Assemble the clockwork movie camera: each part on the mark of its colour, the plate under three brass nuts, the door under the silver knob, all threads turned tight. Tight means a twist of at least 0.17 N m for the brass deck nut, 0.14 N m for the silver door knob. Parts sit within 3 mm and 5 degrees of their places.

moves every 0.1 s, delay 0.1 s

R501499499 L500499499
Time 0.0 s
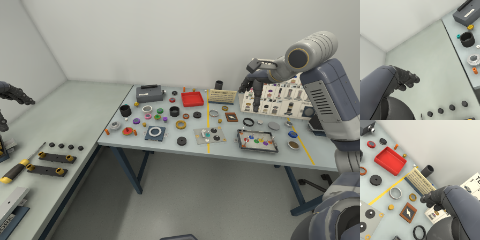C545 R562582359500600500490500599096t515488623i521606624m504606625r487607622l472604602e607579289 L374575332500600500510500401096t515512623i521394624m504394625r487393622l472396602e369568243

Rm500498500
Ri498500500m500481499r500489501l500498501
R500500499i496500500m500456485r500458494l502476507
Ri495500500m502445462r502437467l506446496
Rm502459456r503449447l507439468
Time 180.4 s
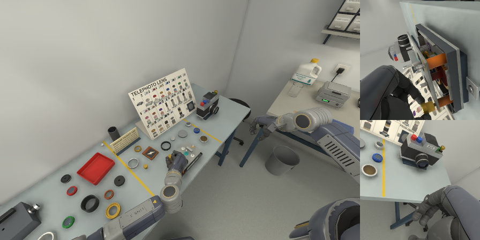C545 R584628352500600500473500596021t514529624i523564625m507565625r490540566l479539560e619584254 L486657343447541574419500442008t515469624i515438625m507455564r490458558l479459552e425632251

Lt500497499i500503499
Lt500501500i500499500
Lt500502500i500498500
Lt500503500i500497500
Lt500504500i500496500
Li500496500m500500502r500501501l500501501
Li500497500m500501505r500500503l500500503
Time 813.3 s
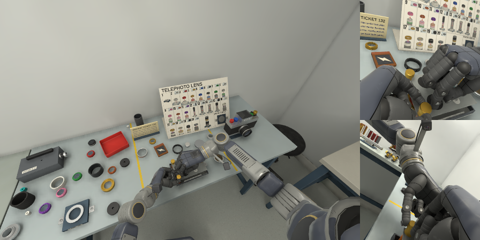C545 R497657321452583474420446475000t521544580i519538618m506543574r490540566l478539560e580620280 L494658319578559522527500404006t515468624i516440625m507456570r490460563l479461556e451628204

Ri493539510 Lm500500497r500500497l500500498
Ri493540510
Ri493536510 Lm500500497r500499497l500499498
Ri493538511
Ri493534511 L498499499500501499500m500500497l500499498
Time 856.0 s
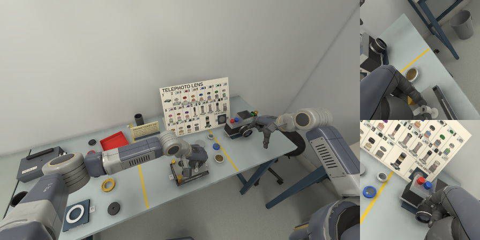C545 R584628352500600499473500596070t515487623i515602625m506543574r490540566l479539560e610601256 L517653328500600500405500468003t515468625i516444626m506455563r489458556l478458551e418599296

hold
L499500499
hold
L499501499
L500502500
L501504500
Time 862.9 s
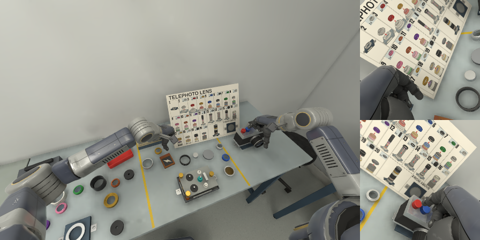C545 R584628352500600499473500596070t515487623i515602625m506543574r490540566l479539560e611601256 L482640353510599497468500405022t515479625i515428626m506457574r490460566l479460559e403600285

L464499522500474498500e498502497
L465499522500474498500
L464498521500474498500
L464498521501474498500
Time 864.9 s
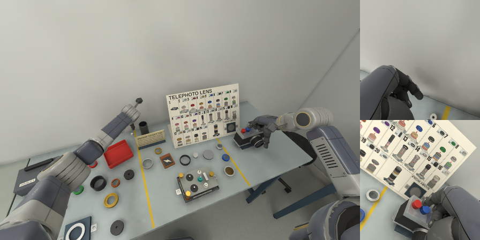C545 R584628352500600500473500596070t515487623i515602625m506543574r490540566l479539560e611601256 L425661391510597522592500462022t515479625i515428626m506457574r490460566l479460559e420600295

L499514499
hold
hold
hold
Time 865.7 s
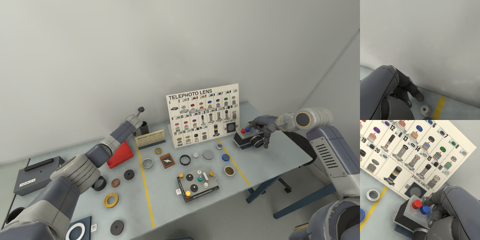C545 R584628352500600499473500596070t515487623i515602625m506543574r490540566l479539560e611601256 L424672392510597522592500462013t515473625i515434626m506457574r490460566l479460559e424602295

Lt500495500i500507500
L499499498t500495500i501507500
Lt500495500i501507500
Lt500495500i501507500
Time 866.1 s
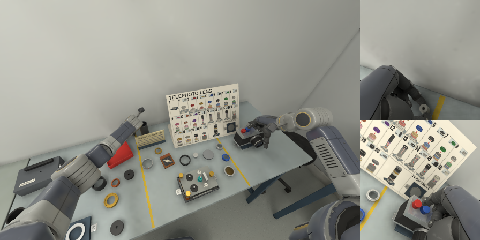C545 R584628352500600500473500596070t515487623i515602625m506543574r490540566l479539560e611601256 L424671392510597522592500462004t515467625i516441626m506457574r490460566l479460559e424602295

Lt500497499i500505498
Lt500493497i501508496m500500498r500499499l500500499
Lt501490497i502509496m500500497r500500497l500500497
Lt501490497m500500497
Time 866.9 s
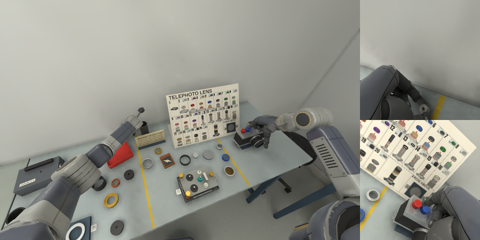C545 R584628352500600499473500596070t515487623i515602625m506543574r490540566l479539560e611601256 L424671392510597522592500462002t515466624i516443626m506456569r490460561l479460556e424602295

L499498499
L499493499m500500497r500499497l500500498
L499486499
L499476499m500500497r500499498l500500498
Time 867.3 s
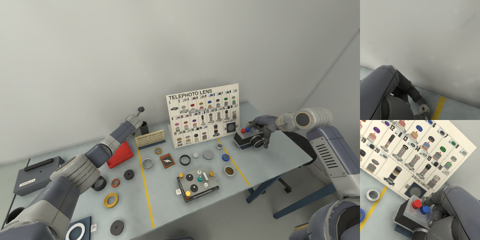C545 R584628352500600499473500596070t515487623i515602625m506543574r490540566l479539560e611601256 L424669392510597522592500462002t515466624i516443626m507456566r490459558l479459553e422601295

L499466498
L499456498e485488502
L501451497500501500500t502491498m500499498r500499499l500499499e484485503
L510457492500506500500
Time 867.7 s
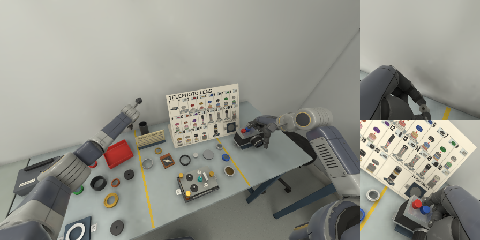C545 R584628352500600499473500596070t515487623i515602625m506543574r490540566l479539560e611601256 L424650391509597523592500461002t515466624i516443626m507456563r490459557l478459552e416597295

L520469485500511500500
L529481478500516500500r499499499
L536490474500519500500
L539495472500520500500e490510486
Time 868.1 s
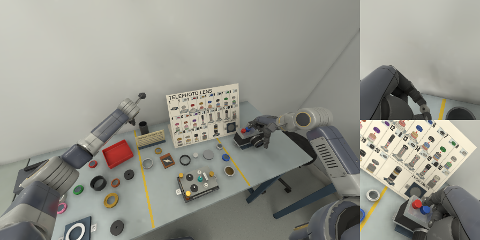C545 R584628352500600499473500596070t515487623i515602625m506543574r490540566l479539560e611601256 L437641383514597520581500442003t515467625i516443626m507455562r490458556l478458551e409600290

L539498472500521500500e491508488
L539501472499522500500e494509488
L539502472499521499500e496509490
L539503473500521499500e497507491
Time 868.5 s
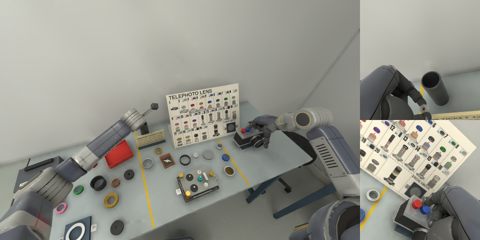C545 R584628352500600499473500596070t515487623i515602625m506543574r490540566l479539560e611601256 L455641370519597514558500419003t515467625i516443626m507455562r490457556l478458551e406604284

L539504473500521500500e499507493
L539504472500521500500e500506495
L539505472500521500500e501505496
L539505473500521499500e502503498
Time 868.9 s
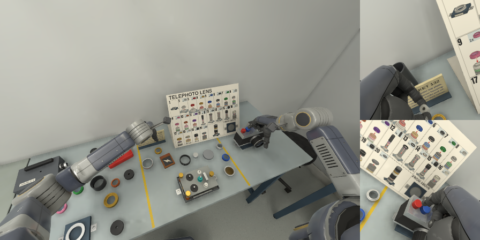C545 R584627352500600499473500596070t515487623i515602625m506543574r490540566l479539560e611601256 L472643358522597508529501404003t515467625i516443626m507455562r490457556l478458551e406607282

L539506473499521499500
L538507473500521500500
L539507472500521500500
L540506472500521499500e507499506
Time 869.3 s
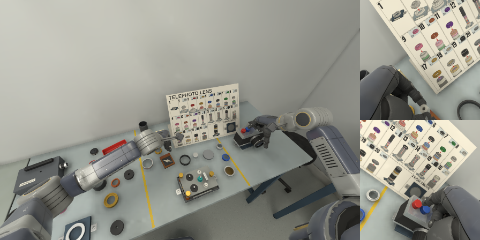C545 R584628352500600499473500596070t515487623i515602625m506543574r490540566l479539560e611601256 L490646346524597500497500400003t515467625i516443626m507455562r490457556l478458551e408608282

L539507473500521499500e508497509
L539507473500520500500e511497510
L538507473500520500500e513498511
L535508475500519500500e513497510
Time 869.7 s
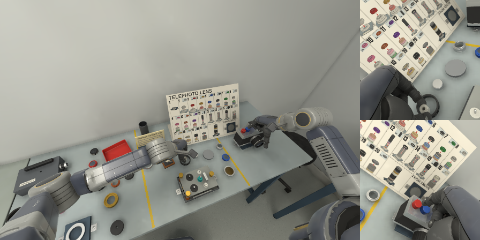C545 R584628352500600500473500596070t515487623i515602625m506543574r490540566l479539560e611601256 L508650334522597492466500406003t515467625i516443626m507455562r490457556l478458551e413607286

L531507478500517499500e514497510
L525505482500513499500
L517504487500509500500
L509501493500505500500
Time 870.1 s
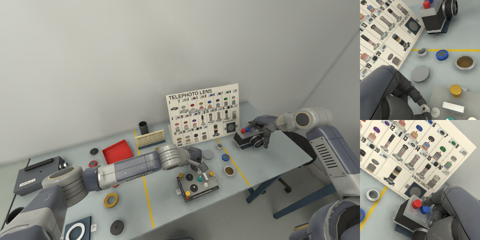C545 R584628352500600499473500596070t515487623i515602625m506543574r490540566l479539560e610601256 L519652326520597488448500415003t515467625i516443626m507455562r490457556l478458551e418607290

L502500497
hold
hold
hold
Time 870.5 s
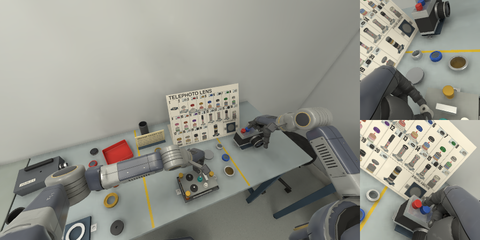C545 R584628352500600499473500596070t515487623i515602625m506543574r490540566l479539560e610601256 L520653326520597487446500416003t515467625i516443626m507455562r490457556l478458551e418606290

L499501500
L499503501
L499505501
L499505500
L499505499
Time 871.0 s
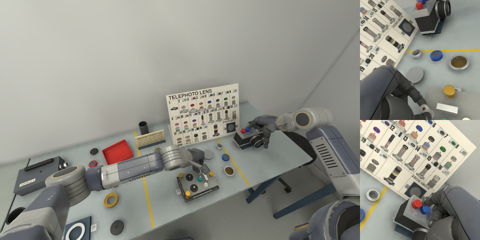C545 R584628352500600499473500596070t515487623i515602625m506543574r490540566l479539560e610601256 L520654326520597487446500416003t515467625i516443626m507455562r490457556l478458551e418607290

L498505499
L499505499
L499505499
L499505499
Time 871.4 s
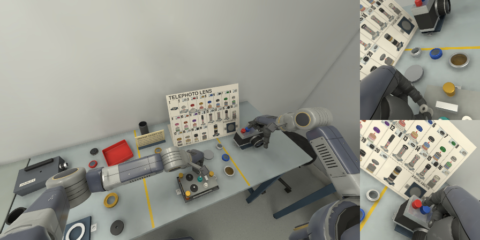C545 R584628352500600499473500596070t515487623i515602625m506543574r490540566l479539560e610601256 L520657326520597487446500416003t515467625i516443626m507455562r490457556l478458551e419608289

L499504499
L499503499
hold
L499500499
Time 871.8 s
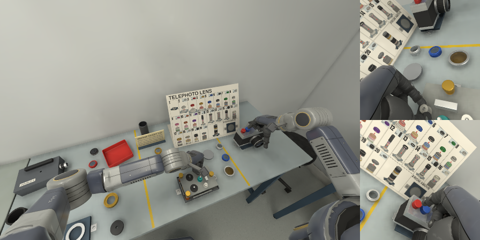C545 R584628352500600499473500596070t515487623i515602625m506543574r490540566l479539560e610601256 L520659327520597487446500416003t515467625i516443626m507455562r490457556l478458551e419609288

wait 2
Rt500509502i500492501 Lt501495499i501505499
Rt500513502i500488501 Lt499500500i500501500
Rt500514501 Lt500502500i500499500
Lt500503500i500497500
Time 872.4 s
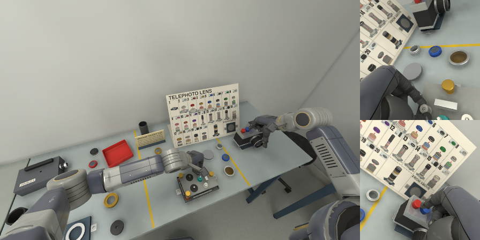C545 R584628352500600499473500596056t515496625i515592627m506543574r490540566l479539560e610601256 L520659327520597487446500416004t515468625i516442626m507455562r490457556l478458551e419609288

Ri500501499 Lt500504499i499496499
Rt499498499 Lt500507499i499491499m500500502r500501502l500501501
Rt500505501i500488500m500500499r500500499l500501499 Lt500505500i499491500m500501507r501503503l500500503
Rt500502500i500498500m500501500r500500501l500501500 Li500494500m500501505r500502506l500501503
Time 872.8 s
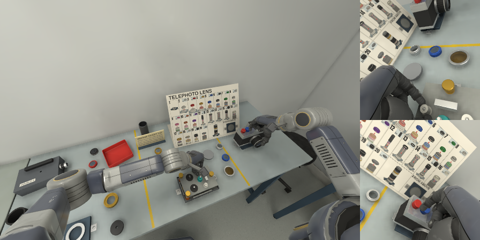C545 R584628352500600499473500596050t515502625i515591626m506543574r490540566l479539560e610601256 L520659327520597487446500416013t515473624i515436625m507455563r490458557l478459552e419609288

Rt500508500i500494500m500500499r500500499l500500499 Lm500501507r500501504l501502506
Rt501521498i501484499m500500497r500500497l501500498 Lm500500505r500500503
R493500496500498500500t500498500i500501500m500500501r500500501l501500500 Lm500500505r500500502l500500503
R483502491500495500500t500493499i500508499r500500501 Lr500500502l500500502
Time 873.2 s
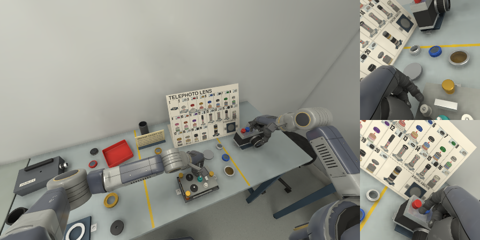C545 R584628352500600500472500596028t516517625i516576626m506544572r490540564l479539558e610601256 L520659327520597487446500416016t515475625i515432626m507457572r490460562l479461558e419609288

R471504484500490500500m500500502r500500502 L499495499m499500502r500500502
R459506477500486500500i499506499l500500501 L499487498r500500502
R451507473500484500500e495509495 L493482498r500500502e493492504
R449508473500483500500e495507497 L481480499501498500500r500500502e484491500
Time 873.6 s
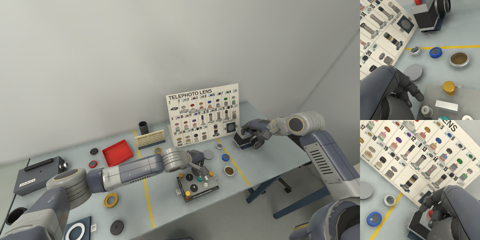C545 R569630344500600499456500590046t515506624i515588625m506544574r490540566l479539560e608605253 L519655326520597487446500416016t515475625i515432626m506457574r490460564l478461559e417607289

R450508473500483500500e494508500 L467481500501496501500
R449508473500483500500e493509502 L454482500501495502500
R449508473500483500500e493508506 L446484500501495503500
R450509473500482500500e493507509 L444486500501495503500
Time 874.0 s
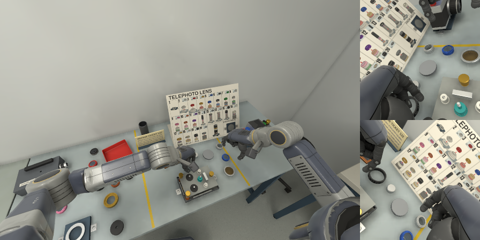C545 R547634333500600500435500576046t515505624i515589625m506544574r490540566l479539560e605609254 L503647327519598490452501412016t515475625i515432626m506457574r490460566l478461559e403604283

R451509473500483500500e492507512 L444487500501494503500
R450509473500483501500 L444488500501494503500
R450509473500483501500 L444489500501494503500
R451510473500483500500 L444489500501494503500e470484467
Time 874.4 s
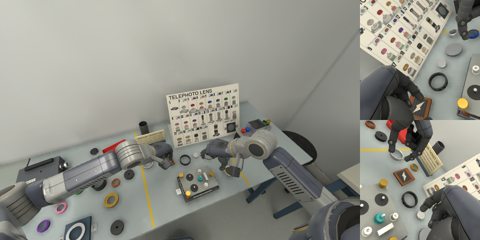C545 R525638322500600500417500556046t515505624i515589625m506544574r490540566l479539560e601612260 L479642328516599494460501408016t515475625i515432626m506457574r490460566l478461559e388600269

R451510473500483500500 L444489500501494503500e473481468
R451510474500483500500 L444490500500494503500e477482466
R451510474500483500500 L445491500500494503500e481483466
R452511473500483501500 L445490501501494503500e484482467
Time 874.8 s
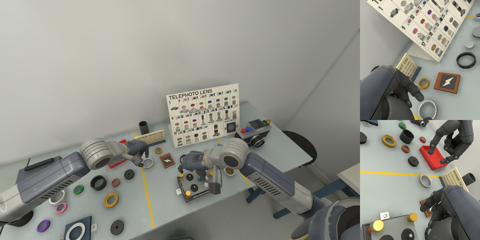C545 R504643311501600500405501532046t515505624i515589625m506544574r490540566l479539560e593616273 L454638329512599496469500405016t515475625i515432626m506457574r490460566l478461559e377592253

R452511473500484501500 L444490501501494503500e486483467
R452511474500484500500 L444490501501494503500e490484470
R451511474500483500500 L445491500500494503500e492485472
R452512474500483501500 L445492500500494503500e494486475
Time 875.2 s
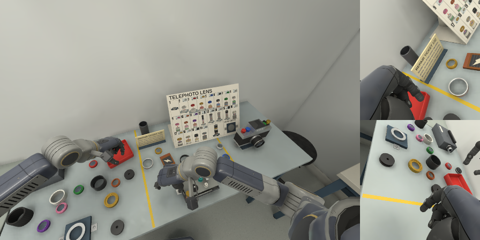C545 R482648299501600500400501507046t515505624i515589625m506544574r490540566l479539560e578618286 L429633330508600499478500402016t515475625i515432626m506457574r490460566l478461559e373585239

R452513473500483501500 L444492501501494503500e496488477
R452513473500483501500 L445491501501494504500
R452514474500484501500 L448491500500494504500
R453515475500484501500e453491517 L452493500500495503500
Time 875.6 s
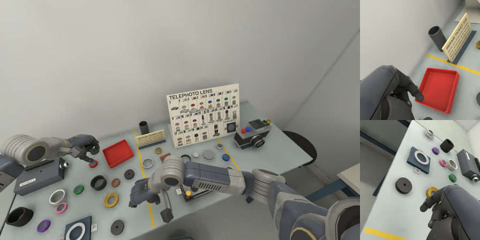C545 R460654288501600500402501481046t515505624i515589625m506544574r490540566l479539560e558617296 L404630330503600500487500401016t515475625i515432626m506457574r490460566l478461559e372580230

R456516476500484502500e454490513 L460494500500496502500
R460517478500486502500e456492507 L471495500500496502500
R469518483500489501500 L482496500
R479517489500493501500 L493497499
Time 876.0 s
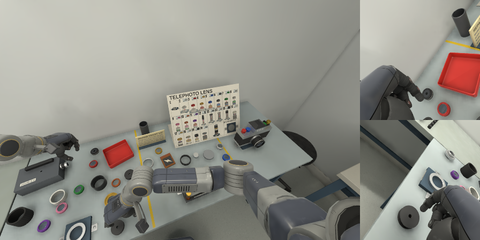C545 R443661279501600500408501461046t515505624i515589625m506544574r490540566l479539560e543614300 L389628331501600500493500400016t515475625i515432626m506457574r490460566l478461559e372579228

R489513494500496502500
R497506497
hold
hold
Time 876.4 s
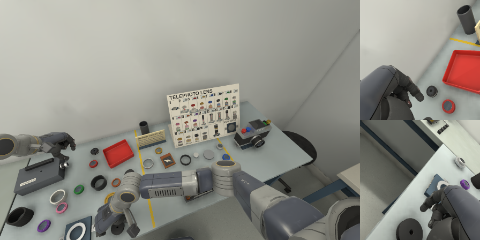C545 R437667275500600500411500454046t515505624i515589625m506544574r490540566l479539560e536614299 L386627331500600500493500400016t515475625i515432626m506457574r490460566l478461559e372578228

hold
hold
hold
R502499500 L503499500
hold
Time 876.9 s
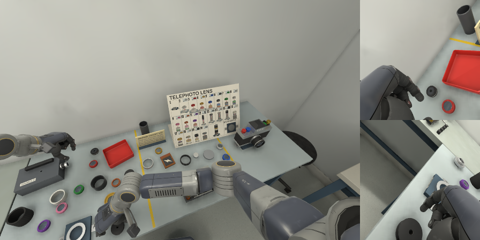C545 R437667276500600500411500454046t515505624i515589625m506544574r490540566l479539560e536614299 L386627331500600500493500400016t515475625i515432626m506457574r490460566l478461559e372578228

hold
hold
R501509499t500506500i501494500
R500517500t500507500
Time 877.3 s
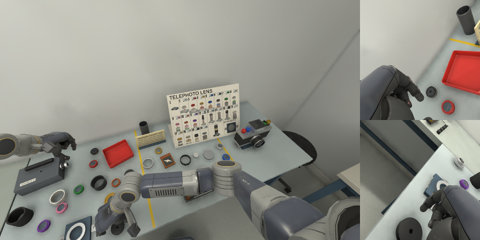C545 R437668276500600500411500454044t515506624i515588625m506544574r490540566l479539560e536614298 L387627331500600500493500400016t515475625i515432626m506457574r490460566l478461559e372578228

R500513500i500494500
R501504499t500505500i500494500
R501500499501500500500i500494500
Rt500503500
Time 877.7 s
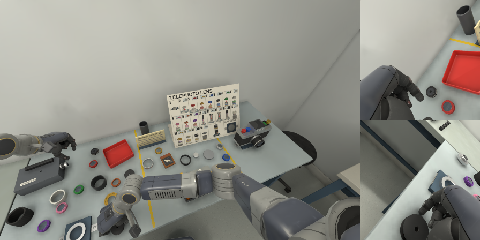C545 R437672276500600500411500454034t515513624i515581625m506544574r490540566l479539560e536615297 L387627331500600500493500400016t515475625i515432626m506457574r490460566l478461559e372578228

Rt500503500i500495500
Rt500504500i500495500
hold
Rt500504500i500496500
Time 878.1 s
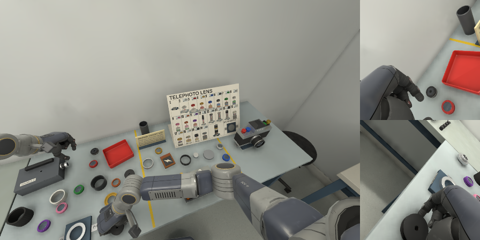C545 R437672276500600500411500454028t515517624i515576625m506544574r490540566l479539560e535615297 L387627331500600500493500400016t515475625i515432626m506457574r490460566l478461559e372578228

Rt500501500i500498500
Rt501508499i501492499m500500498r500500498l500500498
Rt501514498i502486498m500500497r500500497
Rt501516497i502484497m500500497l501500497
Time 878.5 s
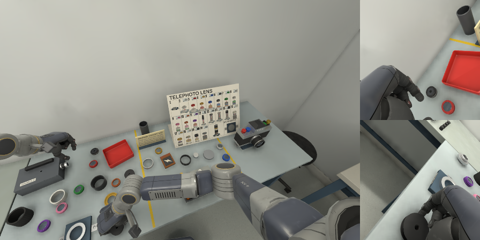C545 R437672276500600500411500454024t516520624i515574625m506544573r490540564l479539558e536615297 L387627331500600500493500400016t515475625i515432626m506457574r490460566l478461559e372578228

Rt501516497i502483496m500500497r500500497
Rt501516497m500500497r500500497l501501497
Rm500500497r500500497
Rm500500497r500500497l500500498
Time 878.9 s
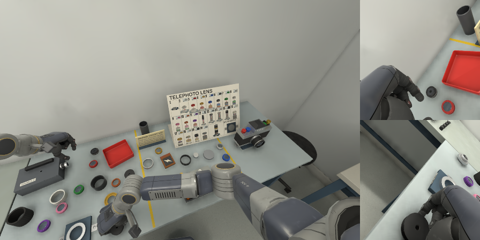C545 R437672276500600500411500454023t515520624i516573625m506544569r490540561l479540555e536615297 L387627331500600500493500400016t515475625i515432626m506457574r490460566l478461559e372578228

R502499499m500500497r500500497l500500498
R501494499
R502487499m500500497r500501498l500501498
R508477502500501500500
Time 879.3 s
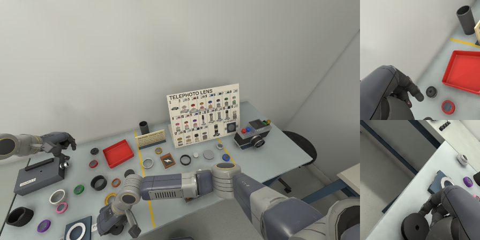C545 R437669276500600500411500454023t515520624i516572625m506544565r490540558l479540553e536615298 L387627331500600500493500400016t515475625i515432626m506457574r490460566l478461559e372578228

R516470506500504500500e516494509
R531469512500507500500i501484497m500501498r499501499l500501499e531498507
R545472518500510500500e545503501
R552477521500511500500e552506493
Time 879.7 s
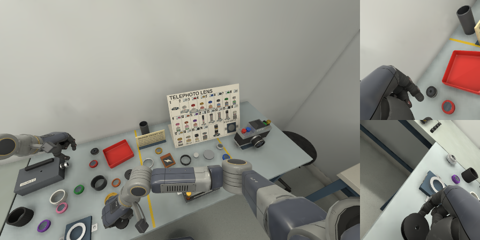C545 R447658280500600501408500461023t515520624i515572625m506544563r490541557l478541552e544614300 L387628331500600500493500400016t515475625i515432626m506457574r490460566l478461559e372578228

R554481521500512500500r500501499e553505486
R555485521500512499500e553504481
R556489522499512499500e551502477
R556492523499513499500e550500473
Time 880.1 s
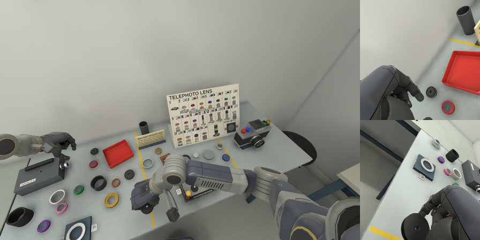C545 R470650290499600501402499479023t515520624i515572625m506545563r490542556l478542551e567617294 L387628331500600500493500400016t515475625i515432626m506457574r490460566l478461559e371578228

R556494523500513499500e548497469
R557497523500512499500e545493466
R557499522500512499500e541491464
R552503521500511499500e534491465
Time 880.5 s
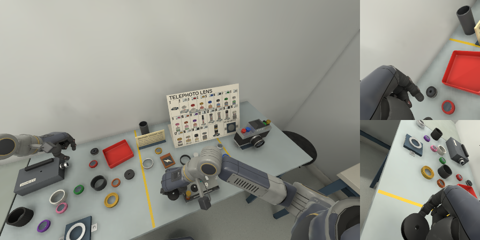C545 R497648301500600501400500501023t515520624i515572625m506545563r490542556l478542551e593614275 L386627331500600500493500400016t515475625i515432626m506457574r490460566l478461559e371578228

R545506518500510499500e526491469
R534510514500508500500
R523512509500505500500
R512508504
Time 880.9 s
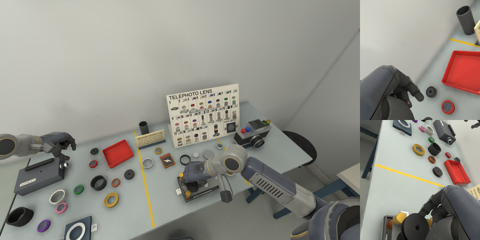C545 R512652308500600500401499513023t515520624i515572625m506545563r490542556l478542551e601612263 L386628331500600500493500400016t515475625i515432626m506457574r490460566l478461559e371579228

hold
hold
hold
R501501499
R501504500
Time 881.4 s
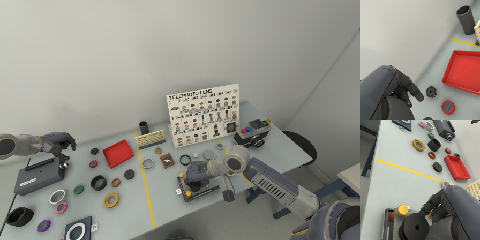C545 R513653308500600500401500513023t515520624i515572625m506545563r490542556l478542551e602612262 L387628331500600500493500400016t515475625i515432626m506457574r490460566l478461559e371578228

R501505500
R500505499
R500505499
R501505500
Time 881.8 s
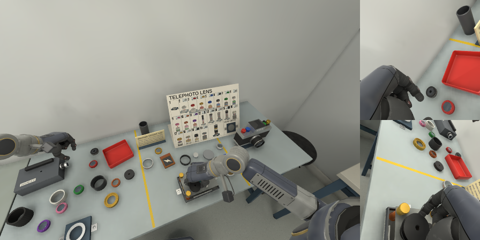C545 R513655308500600500401500513023t515520624i515572625m506545563r490542556l478542551e601612262 L386628331500600500493500400016t515475625i515432626m506457574r490460566l478461559e371578228

R501505500
R501505499
R501505499
R501505499
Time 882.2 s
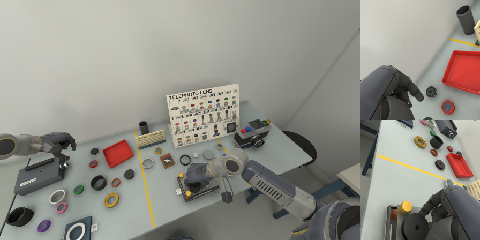C545 R513657308500600500401500513023t515520624i515572625m506545563r490542556l478542551e601613261 L387628331500600500493500400016t515475625i515432626m506457574r490460566l478461559e371578228

R500505499
R500504499
R501502499
hold
